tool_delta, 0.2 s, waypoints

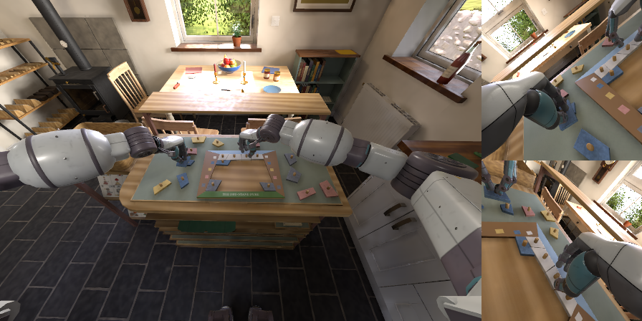R 34 594 582, -2 100 4, -57 -4 82, 26, tips 21 34 153, 34 80 154, 9 81 154. L -285 573 516, 1 100 6, -20 6 -98, 0, tips 22 -48 153, 34 -68 155, 9 -68 154. Base. Head 0 49. Camera 662, 0 75 66, 100 0 0

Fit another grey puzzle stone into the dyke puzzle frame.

R490479486500500510501t500501500i499501499m500500500 L565483501500503529500t501493498i499504499m500503499 B500500500 E500499
